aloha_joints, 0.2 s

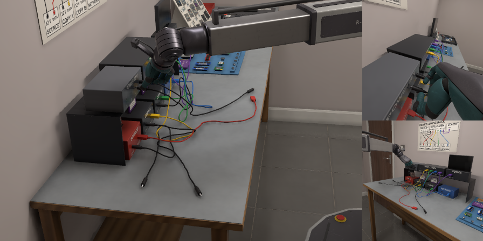R joints -37 88 263 -44 -83 130, 768 372 201, 47 13 -87, 19 -98 -4, 9, tips 17 28 104, 17 68 105, 6 36 86, -9 31 79, -18 32 70. Torso joints 697. Base. Camera 94 1558 777, 38 -80 -46, -91 -41 -4
[-0.653, 1.540, 0.263, -0.763, -1.451, 2.276, 0.10, 0.017, 0.028, 0.104, 0.017, 0.068, 0.105, 0.006, 0.036, 0.086, -0.009, 0.031, 0.079, -0.018, 0.032, 0.070, 0.697, 0.000, 0.000, 0.000]

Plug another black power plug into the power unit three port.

[-0.646, 1.523, 0.268, -0.756, -1.429, 2.275, 0.11, 0.017, 0.027, 0.104, 0.018, 0.068, 0.105, 0.006, 0.036, 0.086, -0.009, 0.032, 0.078, -0.018, 0.032, 0.070, 0.697, 0.000, 0.000, 0.000]
